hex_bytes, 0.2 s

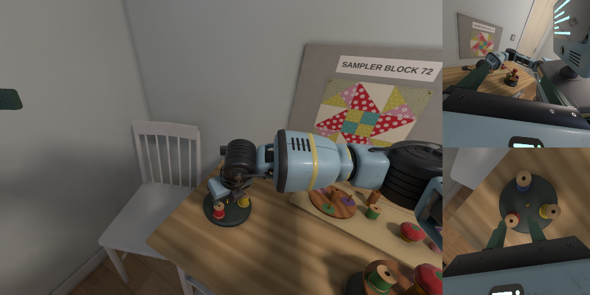R 7 446 392, -17 94 31, 88 -1 48, 44. L -217 60 133, 98 7 16, 17 -12 -98, 110. Base. Camera 1337, 0 55 83, 100 0 0

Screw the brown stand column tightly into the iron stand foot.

7B79BD69681C7A280C9AB800800800800800800000800800800
